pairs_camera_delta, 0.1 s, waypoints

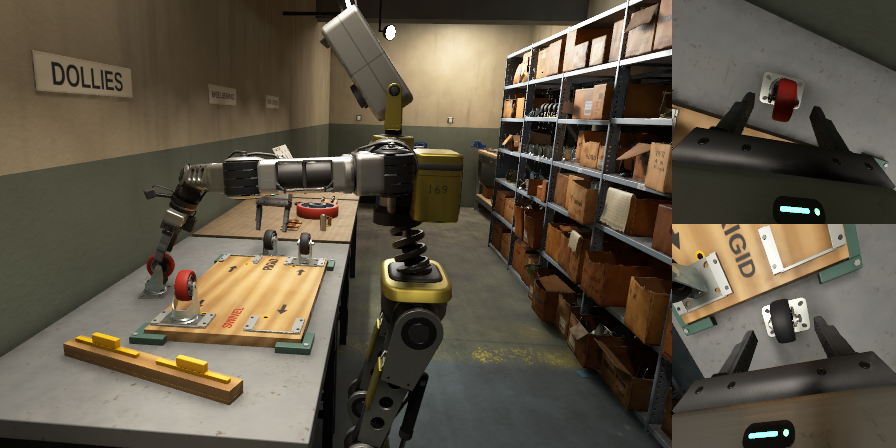R -214 12 1583, -9 99 -9, -98 -7 20, 80. L -444 70 1239, -43 89 18, -6 -22 97, 78. Base. Camera 470, 3 -97 -22

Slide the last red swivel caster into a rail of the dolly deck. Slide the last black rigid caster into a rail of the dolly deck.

R: position x=-3 y=+52 z=-3 rotation rx=+0.0 ry=-0.5 rz=-0.1 | L: position x=-21 y=+48 z=+11 rotation rx=+0.0 ry=-0.5 rz=-0.1 | base forward=+0 left=+0 turn_left=+0.0
